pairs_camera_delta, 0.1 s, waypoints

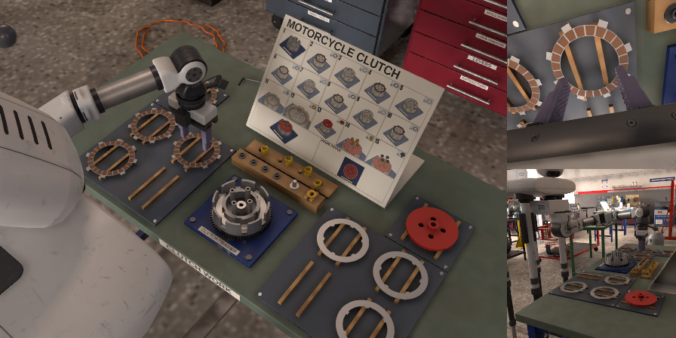R -140 -74 1345, -1 65 76, 79 47 -40, 61. Base. Camera 1026, 0 -65 -76

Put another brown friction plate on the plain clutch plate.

position x=-2 y=+4 z=+11 rotation rx=+0.0 ry=-0.7 rz=-1.0 | base forward=+0 left=+0 turn_left=+0.0
